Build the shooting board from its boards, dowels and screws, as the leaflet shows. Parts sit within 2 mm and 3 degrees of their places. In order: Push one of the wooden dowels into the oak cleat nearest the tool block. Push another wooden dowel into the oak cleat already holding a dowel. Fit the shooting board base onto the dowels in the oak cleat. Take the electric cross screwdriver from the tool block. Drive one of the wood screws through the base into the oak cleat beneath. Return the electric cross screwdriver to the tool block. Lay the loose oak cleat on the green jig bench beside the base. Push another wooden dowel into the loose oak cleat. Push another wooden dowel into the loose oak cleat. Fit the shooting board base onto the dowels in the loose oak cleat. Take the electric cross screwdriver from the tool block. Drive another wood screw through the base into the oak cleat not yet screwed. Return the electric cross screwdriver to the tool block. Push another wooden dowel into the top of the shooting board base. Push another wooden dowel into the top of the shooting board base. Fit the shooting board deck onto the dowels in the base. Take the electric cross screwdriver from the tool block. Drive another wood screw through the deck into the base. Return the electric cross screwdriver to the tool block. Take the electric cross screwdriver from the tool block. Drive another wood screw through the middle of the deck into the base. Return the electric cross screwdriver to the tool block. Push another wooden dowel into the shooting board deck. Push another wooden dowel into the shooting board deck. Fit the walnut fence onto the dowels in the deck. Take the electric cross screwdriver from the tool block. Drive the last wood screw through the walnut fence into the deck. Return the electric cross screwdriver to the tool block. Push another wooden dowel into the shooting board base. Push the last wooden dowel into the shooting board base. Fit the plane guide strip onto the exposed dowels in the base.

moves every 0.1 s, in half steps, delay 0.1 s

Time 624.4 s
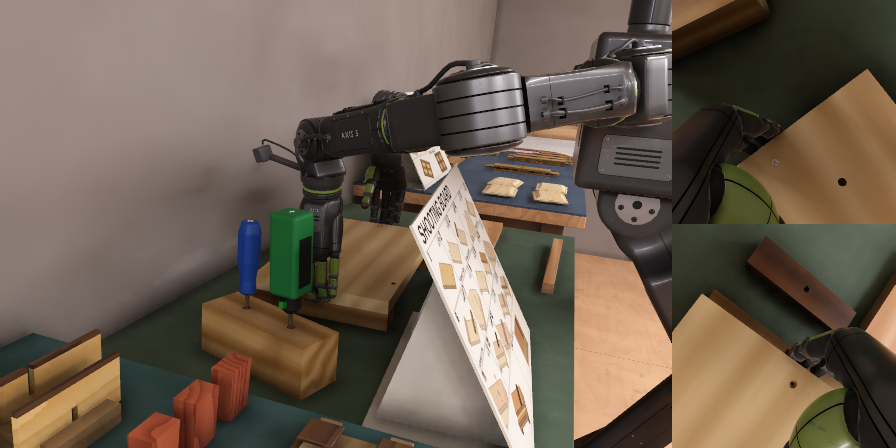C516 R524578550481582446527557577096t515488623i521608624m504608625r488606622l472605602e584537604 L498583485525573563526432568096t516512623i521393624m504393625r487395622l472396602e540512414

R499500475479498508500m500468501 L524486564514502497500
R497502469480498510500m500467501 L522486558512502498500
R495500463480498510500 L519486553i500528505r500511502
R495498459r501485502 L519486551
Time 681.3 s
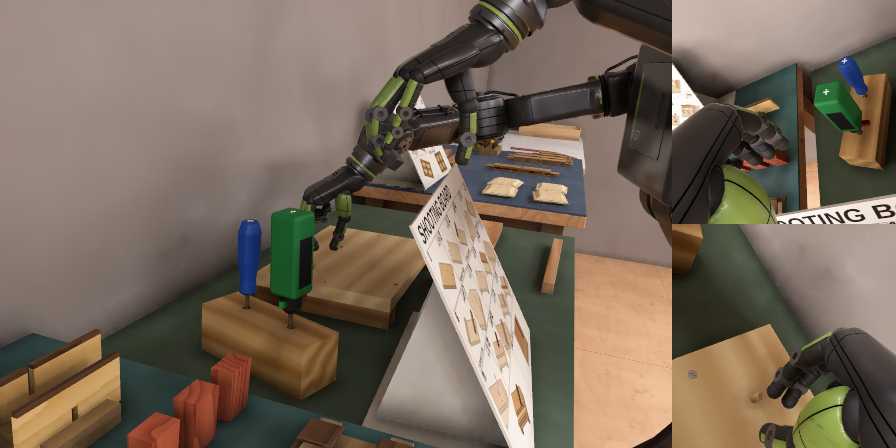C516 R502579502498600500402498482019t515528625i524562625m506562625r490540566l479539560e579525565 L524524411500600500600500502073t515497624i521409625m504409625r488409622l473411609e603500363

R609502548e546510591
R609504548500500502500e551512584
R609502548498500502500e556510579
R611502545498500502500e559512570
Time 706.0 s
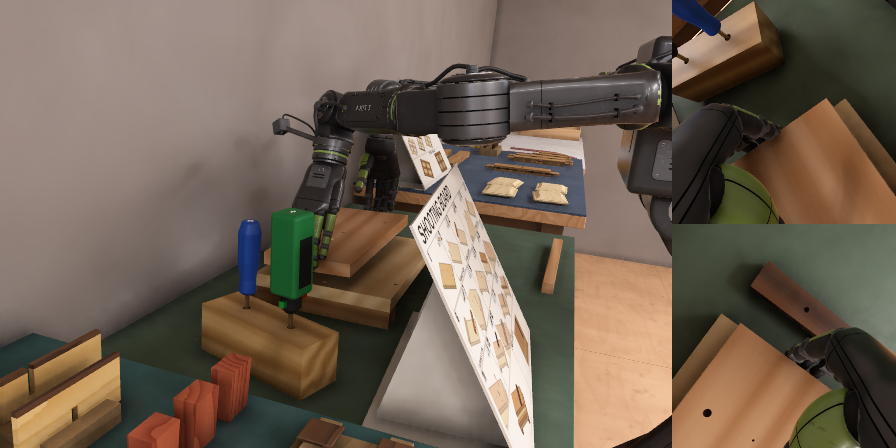C516 R520572557479578441528562573096t515488623i521606624m504607625r488605622l471604602e595517594 L494577494511596526534471589096t515512623i521393624m504394625r487394622l472396602e546513445

R492490452484496508500
Rm501470500r500496501 L518494540509504496500r500504500
R489492455 L514494542i500521505m501517502
R485492456i499472505r500497501 L510496543r501505501
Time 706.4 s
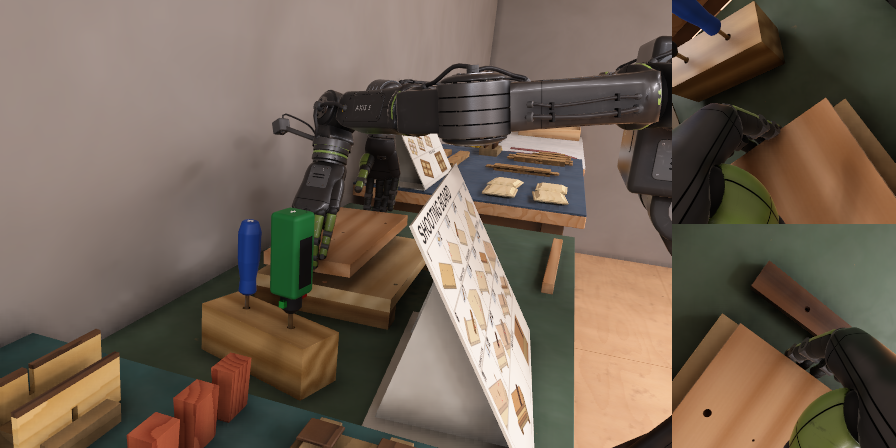C516 R519572557479578441528563573096t515488623i521606624m504607625r488606622l471604602e595517594 L494577494511596527534471590096t515512623i521393623m504393625r487393621l472396602e546513445

R476492456484494508500 L507496545
R472492455m500470500 L502496544508504499500i499521505
R475494454486494508500r500497501 L504498543i499521505m500519501
R484498453 L510502543509504496500i499521505
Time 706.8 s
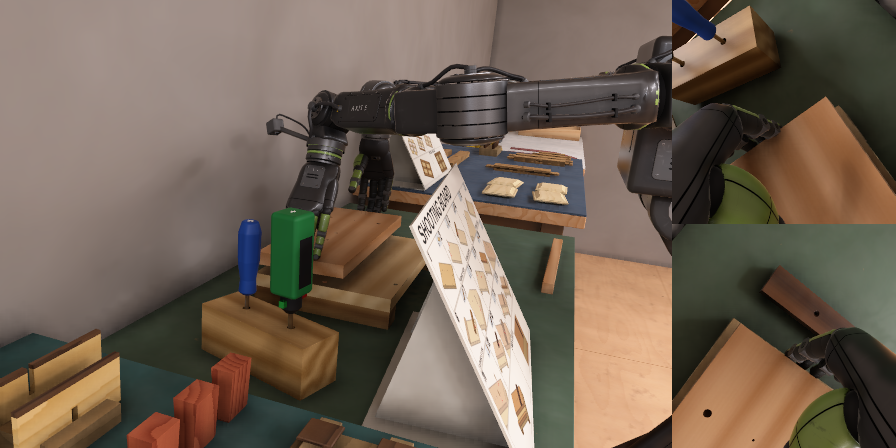C516 R515573557479578441527563573096t515488623i521606624m504607625r488606622l471604602e593517590 L491578495510596527533471590096t515512623i521392623m504392625r488393621l472396602e546514448

R490500452r500498501 L515504544i499521505
R494500453 L519504544m500520501r500505502
R494500453 L519504544
R494502453r500498500 L519510544
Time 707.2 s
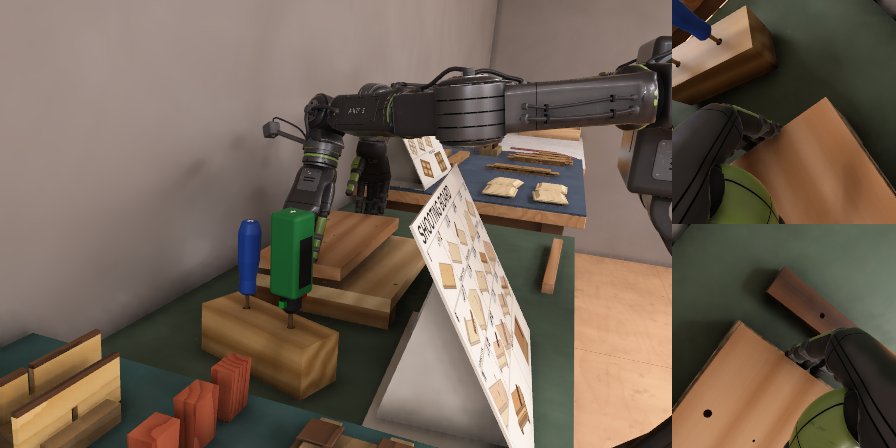C516 R515574557479578441527563573096t515488623i521606624m504607625r487606622l471604602e592517589 L490579495511596527533471590096t515512623i521392623m504392625r488393621l472396602e546514448

R493506454 L519516544i499520505m500520501r500506502
R492508452i500472505m501470500 L521520543
R492508452m501471501
R493504449 L521514543
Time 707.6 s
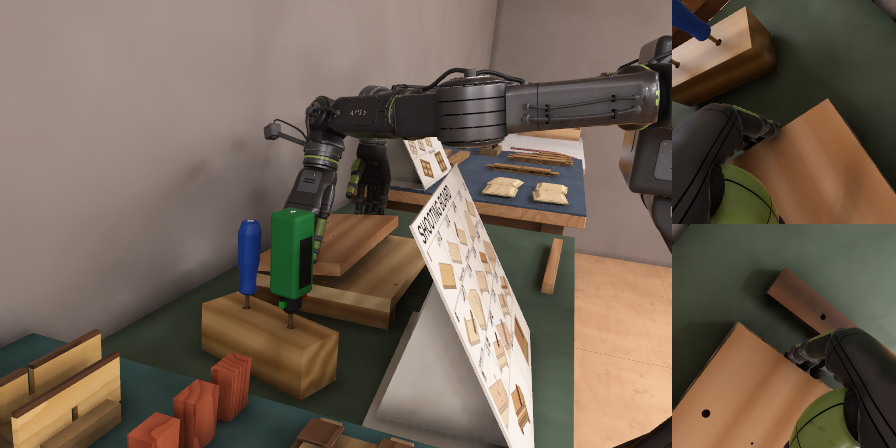C516 R515576557479578441527562574096t515488623i521605625m504604624r488605622l471604602e592518588 L490580495510596526533473590096t515512623i522392623m504393625r488393622l472396602e546515450

R493494449r500501500 L521504543
R493486449m500473502e497496493 L521496543513504495500
R494486451i499474505m500473502 L521496543m500520502
Rr500501500 L521496543r500505501
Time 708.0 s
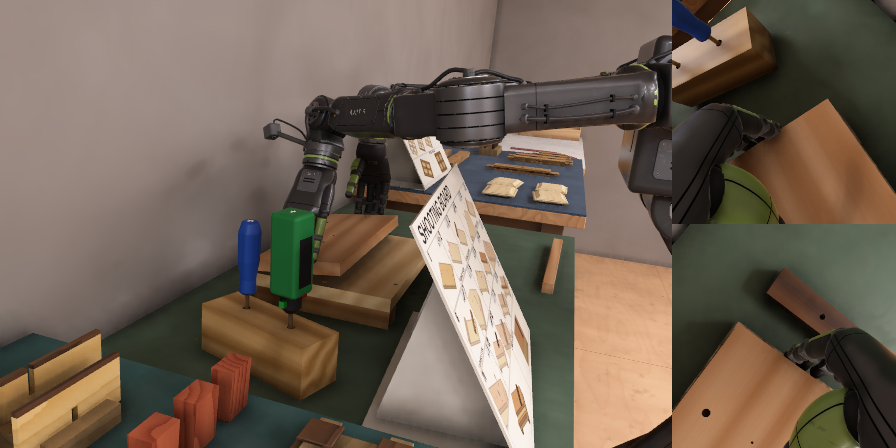C516 R515575557479578441527562573096t515488623i521606624m504606625r487606622l471604602e592517588 L490579495510596526533472590096t515512623i521392623m504393625r487393622l472396602e546515450

Li499519505
R494490453483494507500
Lm501521502
hold
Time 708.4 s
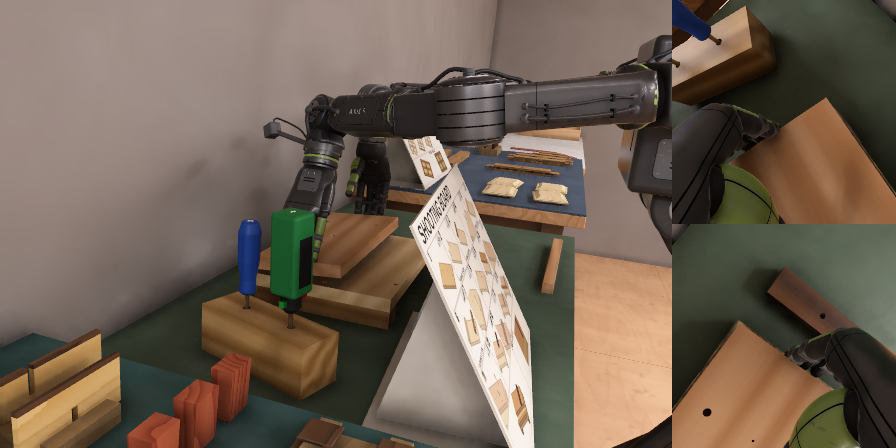C516 R515575557480578441527563573096t515488623i521606624m504607625r487607622l471604602e592517589 L490579495510596526533472590096t515512623i521392623m504392625r487393622l472396602e546514449

Lm501522502r500506501
R492492452 L517500543
R488492453i499472505 L514500546i499520505
R490492457 L514500548m501523502
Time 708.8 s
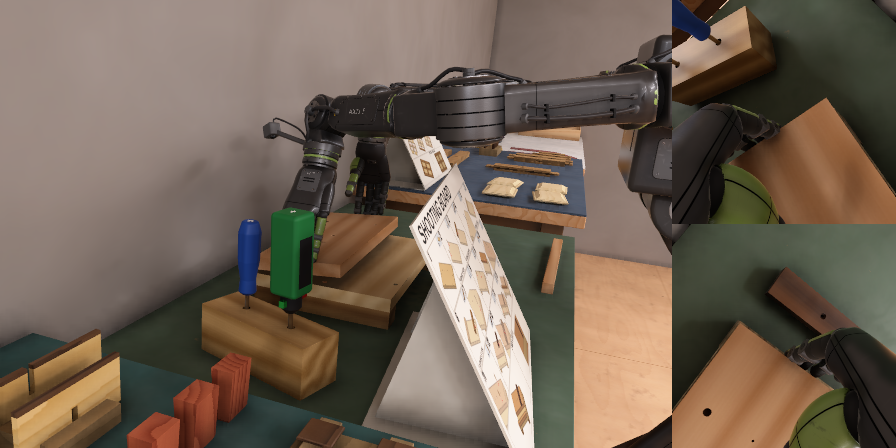C516 R515575557480578441527563573096t515488623i521606624m504607625r487607622l471604602e592517589 L490579495510596526533472590096t515512623i521392623m504392625r487393621l472396602e546514449

R494492457i500473505 L519500548
R498492456 L525498548r501506502
R501492454 L526496546
R503492452 L526494544
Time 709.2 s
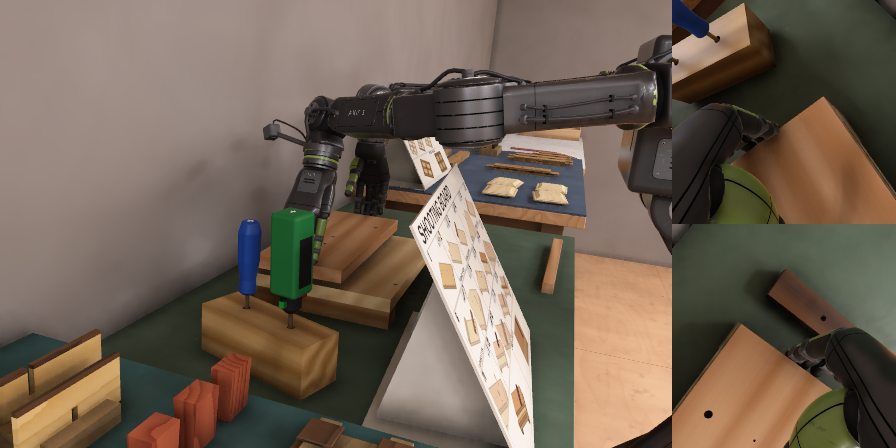C516 R515575558480578440527563573096t515488623i521607624m504608625r488607622l471604602e592517589 L490580495510596527533471590096t515512623i520392623m504392625r488392621l472396602e546515449

R502492450r500499500 L527496541i500520505m501524501r500507502
R501490448m500469501 L525496537
R500490444 L523496536m500525501
R497492443i498472505m499469500 L520496535
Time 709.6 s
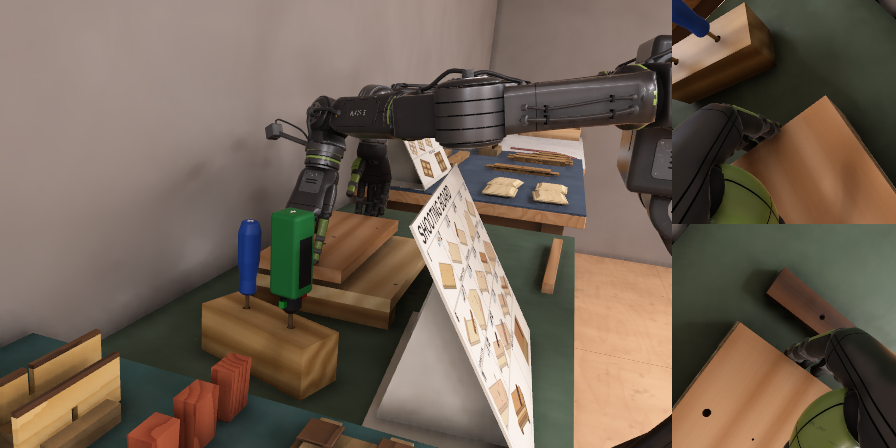C516 R515575558479578441526563573096t515488623i522607624m505608625r488607622l471604602e593517590 L491580495510596527533471590096t515512623i522392623m505392626r488393622l472396602e546515448

R494492442m499468500 L518496534m499525500
R491492443i498471505 L513498534r499507501
R489492444 L512498536r499506501
R488492447i499470505m500467500r500498500 L511498539i499518504
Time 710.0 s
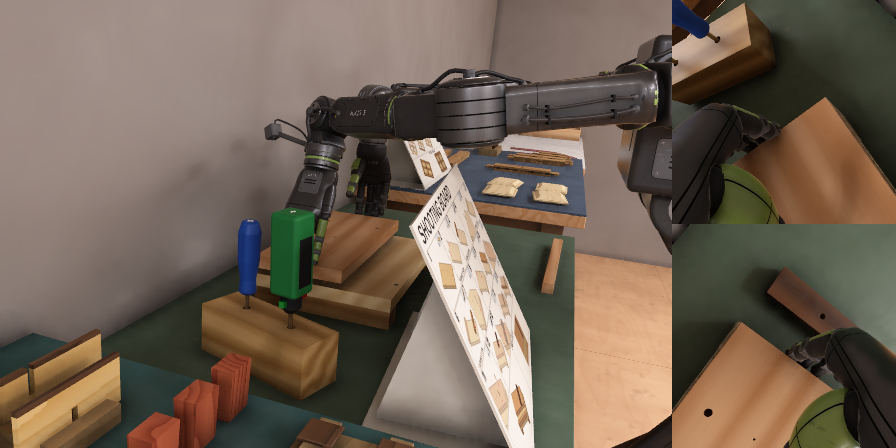C516 R515575557479578441527562573096t515488623i521608623m504609625r487608621l471604602e592517589 L491580495511596527533471590096t515512623i521393624m504394625r487395622l472396602e546515448

R487492449 L510498541
R487492451i499469505m501466500 L511498545i500517504m501523500
R488492453i500469505 L512498547r500504501
R494494451r501498501 L517498545i501516504
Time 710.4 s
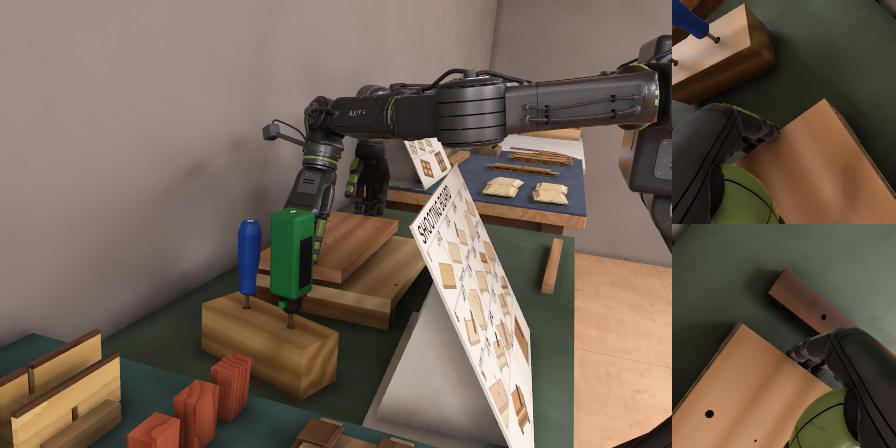C516 R515575557480578441527562573096t515488623i520607624m503608625r487607621l471604602e592517587 L490580495511596527532471590096t515512623i520393624m503394625r487394622l472396602e546515450

R497496449 L521502543i501516504
R497502448i500469505m501466499 L521506543i501516504r501504501e501502513
R495506448i500469505 L520510541m501523500e498502518
L519510542i501516504
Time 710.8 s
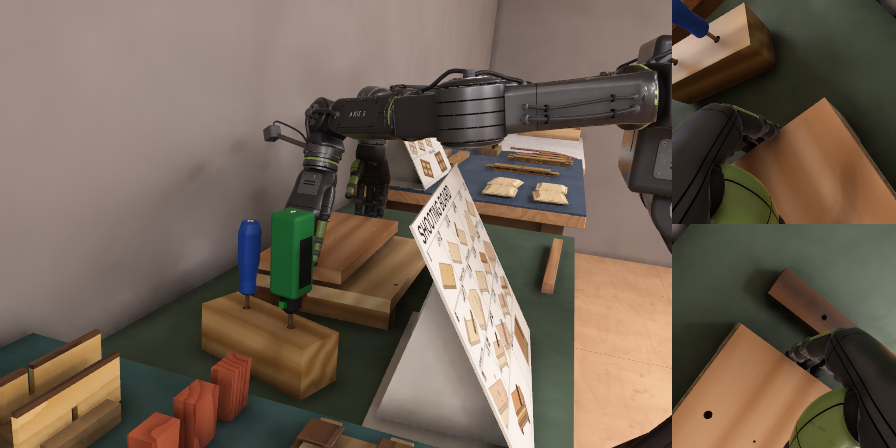C516 R515576558480578441527562573096t515488623i521606624m504607625r488606622l471604602e592517588 L490580495510596526533472590096t515512623i521393623m504394625r487394621l472396602e546515449

Ri500470505m501468500 L519506542
R492488447i500471505 L519498542i501515504r500503502
R492480447r499500500 L519488542
R493480449 L519488542i500515504m501523501
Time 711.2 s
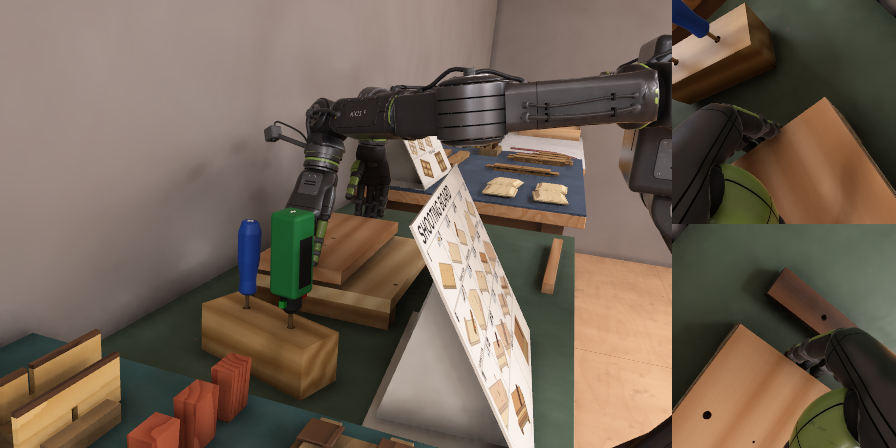C516 R515576557480578441527562573096t515488623i521606624m504607625r488606622l471604602e592518588 L490580495510596526533472590096t515512623i521392623m504394625r487393622l472396602e546514449

Li500515504
Lr501504501
Rm500468500
Lr500505500
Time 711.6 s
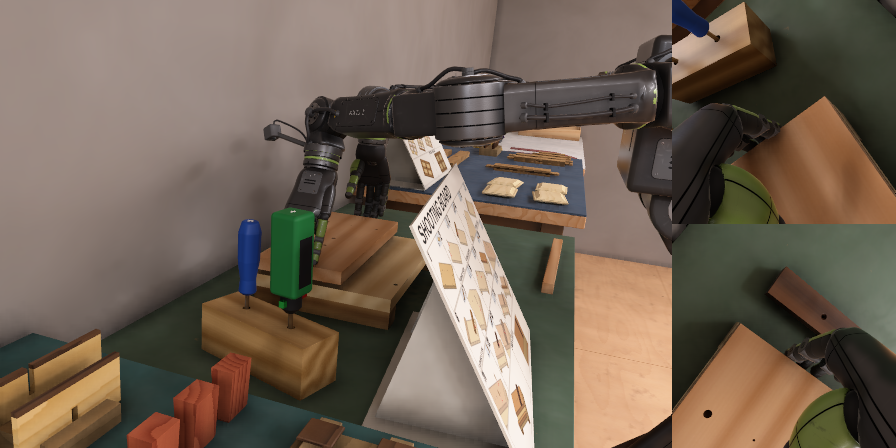C516 R515576557480578440527563573096t515488623i522607624m504607625r487607621l471604602e592517589 L491580495511596527533471590096t515512623i521391623m505392625r488392622l472396602e546514449

Rr500499501 L516494541m500525501
R496488452i499470505 L515496539
R498492467486498508500 L513498527508504499500r500505501
R499496481487500505500 L507500512506502500500m500526501
R502496495491500504500i499471505m500469500 L500500500504500499500i500515504r500505501
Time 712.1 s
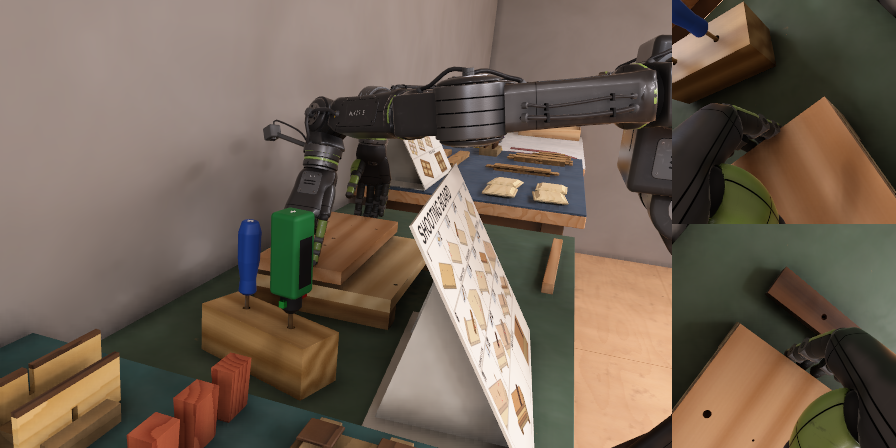C516 R515576558478577440527564572096t515488623i521604625m504604625r487606622l471604602e593518590 L490580494510596527533471590096t515512623i521394624m504395625r488394621l472396602e546514448

R501494504491500504500r500500499 L497498493504498499500r500501501
R501486502i499481502m500480499r500501499 L500490494i500506501m501516500r500497500
R501476497493500505500i499488501m500487499 L501480497i500499499m501511500r500496499
R501464491i500494501m500494500 L503468501i501494498m501506500
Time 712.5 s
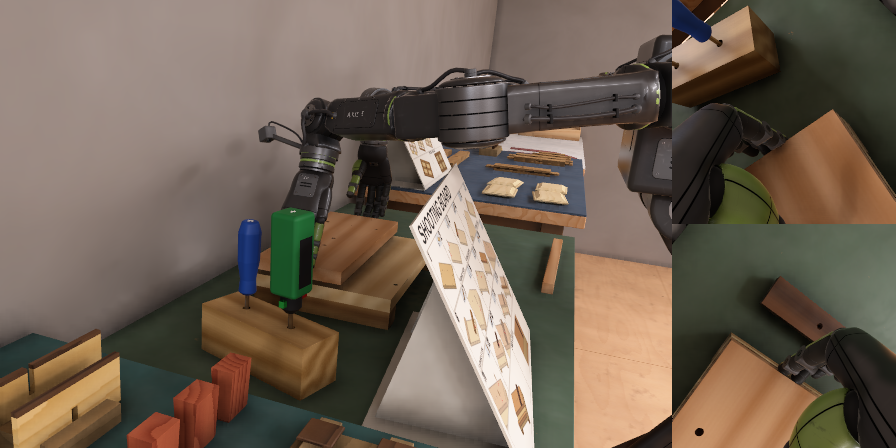C516 R516576562478576439527565571085t515488623i520588628m504588627r487607622l471604602e595518593 L489580491510595528532470590090t515512623i521407628m504408627r488395622l472396602e546514446

R502456489i500499500m500499500 L503458501i501491497m500502500
R502460493i501510498m500509500 L503460503i500489497m500499500
R501470497i501518496m500519499 L503468503502500499500i500490497m499488499
R496476484496500500500i501517496m500518499 L505478507511500496500m499485499
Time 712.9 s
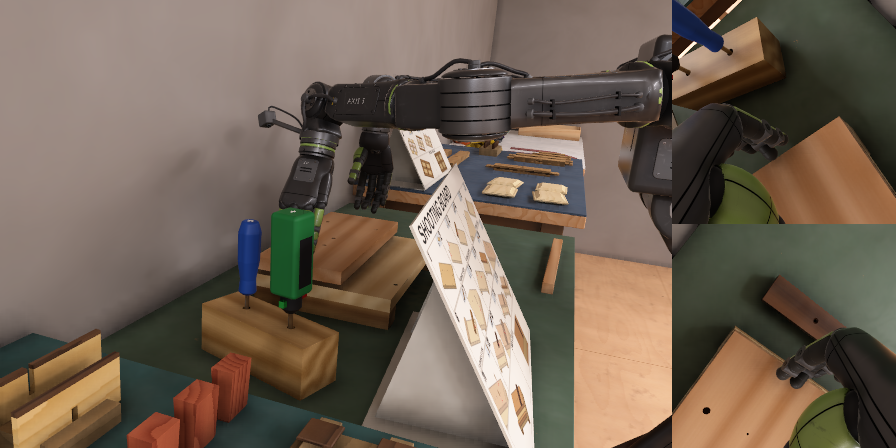C516 R516569560477575438526566570084t515488623i521588628m504587627r487607621l471604602e594516594 L489573491510595529532469590091t515512623i521402627m505410627r488394621l472396602e546512445

R491478467492500501500i500511497m500512499 L506484509522500491500m499488499
R482480438489500504500e481490462 L506486510541502484500m500494499e505504470
R474484418486500508500e478490450 L507482512557502480500e506510461
R475500420485500506500i500501500e477504442 L507478512557500480500
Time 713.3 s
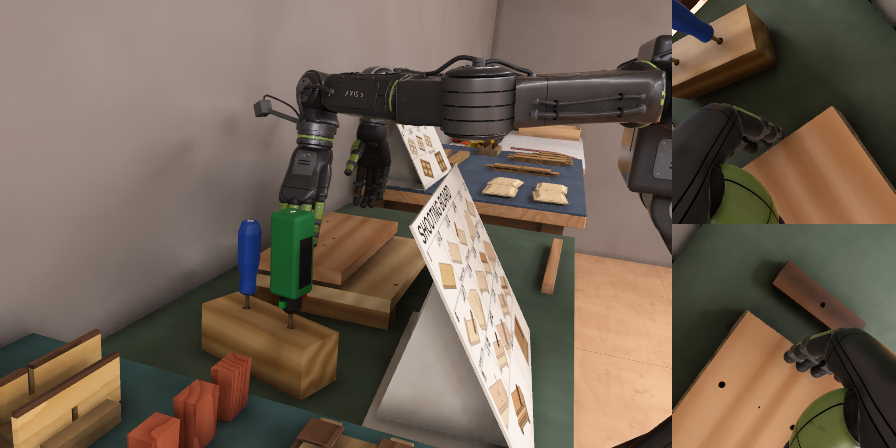C516 R512564551476570433525571566096t515488623i521605624m504606626r487607621l471604602e591513587 L490569494519585549529447580096t515512623i521398625m504394625r488393621l472396602e547512439

R480518437489500504500 L506484510547500484500
R491530465493500503500 L506504509528502489500
R498526490 L505518507513500495500
R504520505e498502494 L505518507
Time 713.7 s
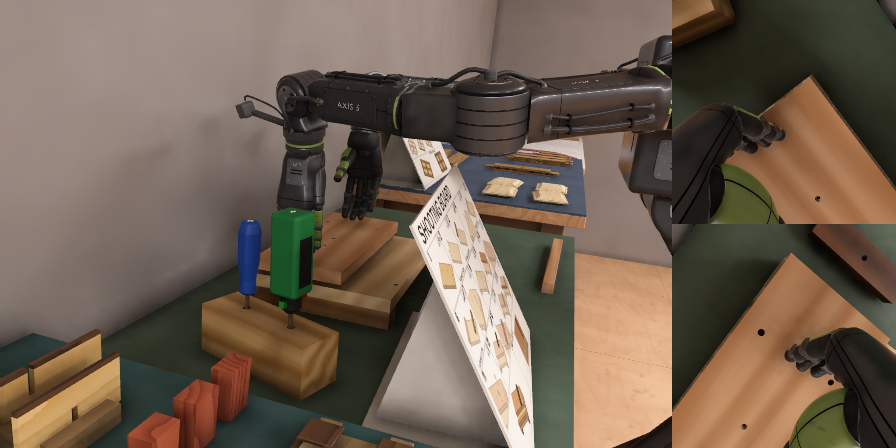C516 R508568538474565428523576560096t515488623i521606624m504606626r487607621l471604602e589516580 L491568497527565571522424561096t515512623i521398625m504394625r488393621l472396602e548516435

R506518504e499496496 L504516500500500500500
R508516503 L505516496
R505520502501500497500 L506520498497500499500i500496499m500497500r500499500
R505524502m500503499 L506524498i499495498m499496500
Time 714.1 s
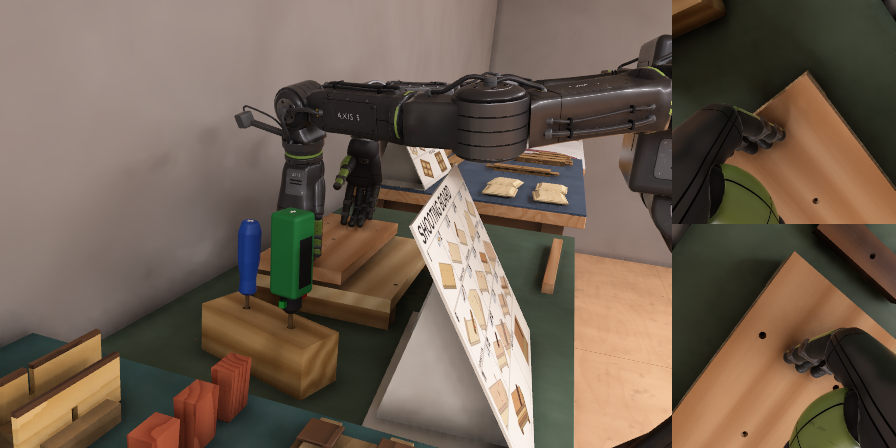C516 R508570539473564428522577560096t515488623i521604625m504604626r487606622l471604602e589516580 L491570497527564572523423560096t515512623i522398626m504397625r488395622l472396602e549517435

R505526502i500504498m500505499 L506528498499500496500i499494498m499494500r499497500
R508530503i499506498 L507532497i499492497
R507534502499502496500i499508497m500507499r500504499 L508534499i499491497m499492499r499495499
R507534502i499510497m499509499 L508536499498500494500i499489496m499490498
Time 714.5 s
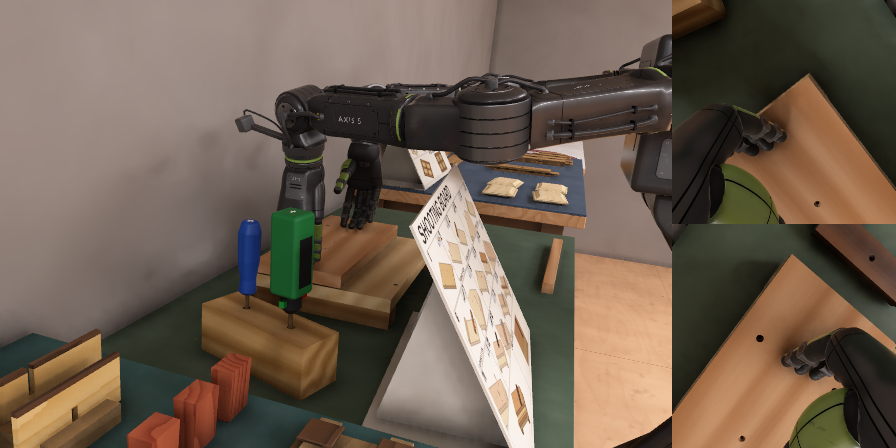C516 R508572540474565429523576561096t515488623i522599626m505601626r488603622l471604602e589516579 L491572497526565571523424561096t515512623i522400626m504399626r488397623l472396602e548517436

R506534500i499512495m499511498r500507498 L508536499i498488495m499489498r499493498
R506534500i499514495m499512498r500508498 L510536498500498494500i498486495m499488498r499492498
Ri498516495m499514498r500510498 L507536497i498485494m499487497r499491498
Ri498517494m499516497r499511497 L507536497i498484493m499486497r498491498
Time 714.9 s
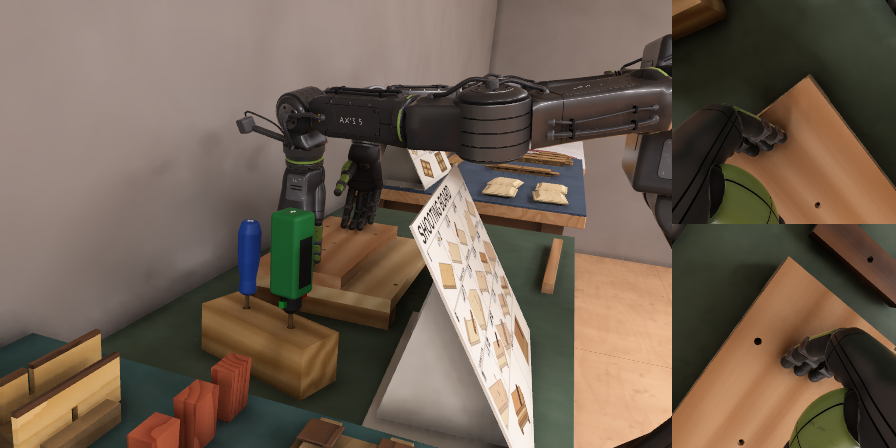C516 R509573540473566430523575562096t515488623i522598626m505600626r488601623l471604602e588517578 L491573497526566570523425562096t515512623i522401626m505399626r488397623l472396602e548518437

R504534500i498518493m498516497r499512497 Li498483493m499485497r498490497
Ri498519492m498517497r499512497 Li498482492m499485497r498489497
Ri497520491m498518497r499513496 Li497481492m498484497
Ri497521491r499513496 Li497481491m498484497r498489497
